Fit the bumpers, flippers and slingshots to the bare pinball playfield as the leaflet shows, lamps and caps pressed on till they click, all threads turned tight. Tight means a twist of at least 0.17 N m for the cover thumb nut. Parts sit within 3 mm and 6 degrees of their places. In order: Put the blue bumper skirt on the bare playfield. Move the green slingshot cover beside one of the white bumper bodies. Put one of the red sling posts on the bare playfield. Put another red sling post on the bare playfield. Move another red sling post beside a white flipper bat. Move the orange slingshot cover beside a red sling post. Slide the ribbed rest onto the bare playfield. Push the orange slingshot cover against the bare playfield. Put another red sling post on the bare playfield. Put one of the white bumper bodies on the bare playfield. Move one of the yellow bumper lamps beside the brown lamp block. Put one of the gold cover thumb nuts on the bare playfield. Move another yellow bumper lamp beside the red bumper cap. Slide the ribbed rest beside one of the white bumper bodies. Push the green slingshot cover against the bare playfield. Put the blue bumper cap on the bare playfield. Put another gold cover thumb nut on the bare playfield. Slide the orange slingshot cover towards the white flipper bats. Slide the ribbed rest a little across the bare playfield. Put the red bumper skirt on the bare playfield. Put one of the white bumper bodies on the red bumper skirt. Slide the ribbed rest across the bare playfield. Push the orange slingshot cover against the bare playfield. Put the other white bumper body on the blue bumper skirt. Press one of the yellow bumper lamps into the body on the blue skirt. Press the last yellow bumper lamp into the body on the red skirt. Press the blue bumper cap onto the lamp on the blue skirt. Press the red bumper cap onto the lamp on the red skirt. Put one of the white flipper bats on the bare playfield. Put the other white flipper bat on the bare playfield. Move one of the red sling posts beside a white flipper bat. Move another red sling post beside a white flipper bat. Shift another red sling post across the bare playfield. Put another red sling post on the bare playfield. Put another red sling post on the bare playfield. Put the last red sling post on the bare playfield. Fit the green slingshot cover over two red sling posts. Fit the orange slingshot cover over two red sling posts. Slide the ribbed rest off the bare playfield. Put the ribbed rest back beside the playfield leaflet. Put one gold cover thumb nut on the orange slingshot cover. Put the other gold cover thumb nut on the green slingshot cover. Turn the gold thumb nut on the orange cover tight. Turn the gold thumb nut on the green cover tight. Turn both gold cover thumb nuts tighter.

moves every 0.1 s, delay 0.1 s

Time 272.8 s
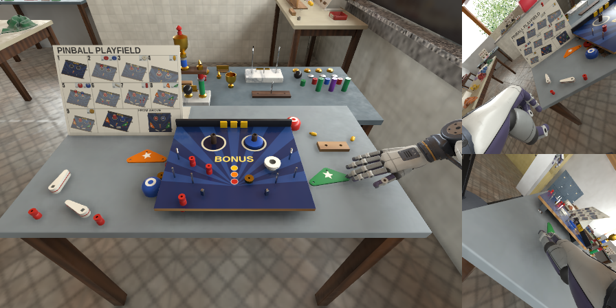C544 R613634359485598511401485496023t556604574i526643597m507640614r483645597l460623585e622589281 L375581288500600500510500400016t516474624i515432626m506456574r490460566l479461560e374528181 E487544

R503482500m498509493
R503483500m498511491
R503479500m499509491
R504473500
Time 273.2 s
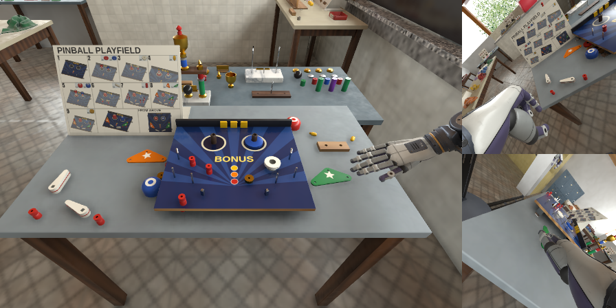C544 R614626359486598511401486496029t556604574i526643597m505652605r483645597l460623585e623587282 L375581288500600500510500400016t516474624i515432626m506456574r490460566l479461560e374528181 E487544

R504474500m500502497
R503482500
R501492500
hold
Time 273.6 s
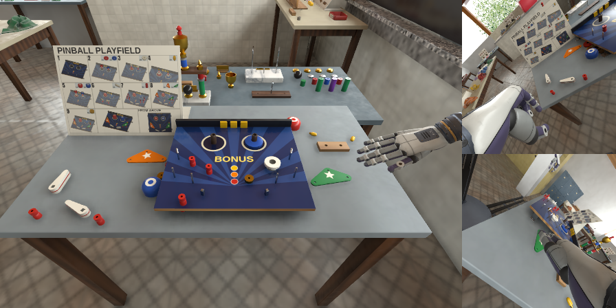C544 R616618359486598511401486496028t556604574i526643597m505650606r483645597l460623585e624584282 L375581288500600500510500400016t516474624i515432626m506456574r490460566l479461560e374528181 E487544

hold
Rm500503496
hold
R500500500t503498501i500498501m500501498
Rt518481512i496491510m499481514r500491508l500499501
Rt521453530i492482516m499431517r502454523l502479515
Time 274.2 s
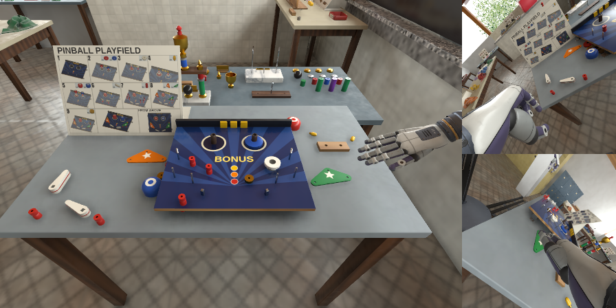C544 R615618359486598511401486496029t561599577i526641600m504646610r483643600l460623586e624584282 L375581288500600500510500400016t516474624i515432626m506456574r490460566l479461560e374528181 E487544

Rt500425543i491473520m501401486r505410505l511437514
Rt457411539i493472517m502420456r507411465l517421484
Rt445430521i496483508m503464456r506446450l514444460
Rm501493478l510479464
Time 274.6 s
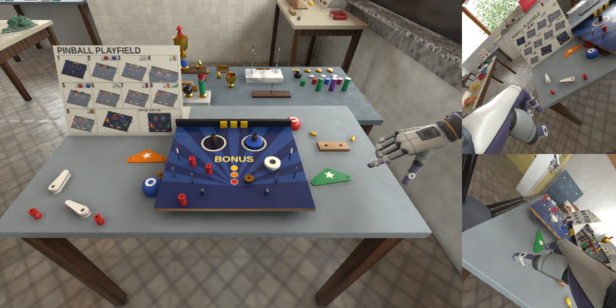C544 R616618359486598511401486496055t538506626i516608623m506544584r490542580l475540578e624584282 L375581288500600500510500400016t515474624i515432626m506456574r490460566l479461560e374528181 E487544

Rt482481497m500498493r500498490l505498485
Rt489492498m500500495r500500494l502500494
Rl501501496
Rr500500498
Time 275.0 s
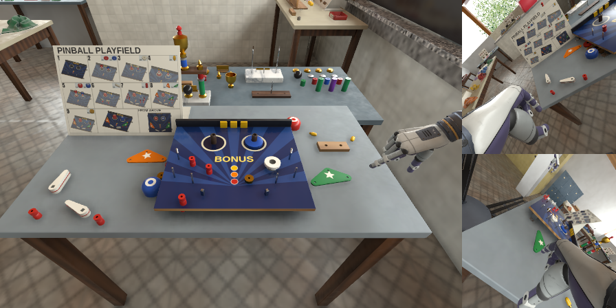C544 R616618359486598511401486496071t516488623i515606623m506543575r490540567l479539560e624584282 L375581288500600500510500400016t516474624i515432626m506456574r490460566l479461560e374528181 E487544

R499499499499501499500r500500499
R499497497498504498500
R498495495496507497500
R497493493494510497500e504502489
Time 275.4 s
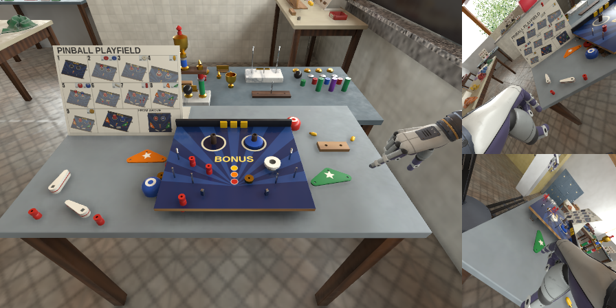C544 R615617357489599509401489501072t515488623i515606623m506543575r490540566l479539559e626583280 L375581288500600500510500400016t516474624i515432626m506456574r490460566l479461560e374528181 E487544

R496490492493513496500e503504488
R495487490493516496500e504506485
R495483488492519495500e507501482
R494481486492521495500e508500480
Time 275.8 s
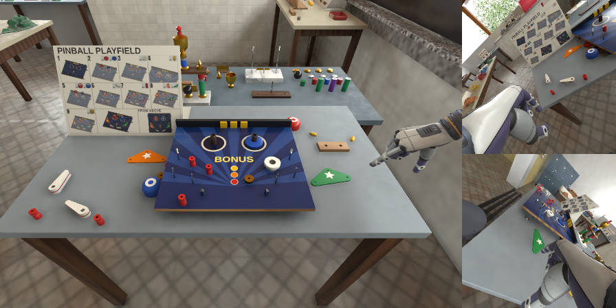C544 R614613353495600501403495523072t515488623i515606623m506543575r490540566l479539559e627585274 L375581288500600500510500400016t516474624i515432626m506456574r490460566l479461560e374528181 E487544

R492478486493523494500e508499480
R490475485494525494500e507499479
R489472484496527494500e508497478
R487471483497527496500e508495478
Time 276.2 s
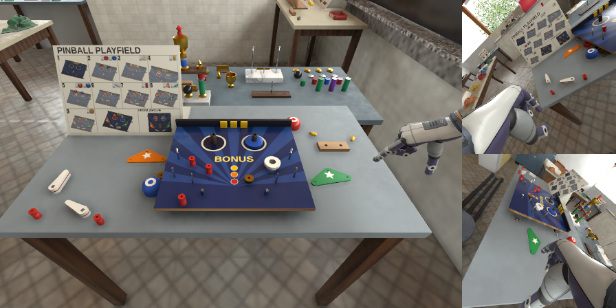C544 R611604348502600493413505549072t515488623i515606623m506543575r490540566l479539559e630584266 L375581288500600500510500400016t516474624i515432626m506456574r490460566l479461560e374528181 E487544

R484472483498527497500e508493479
R482471484500526498500e507491480
R480473485502525498500e507490481
R479474485503523499500e506490483
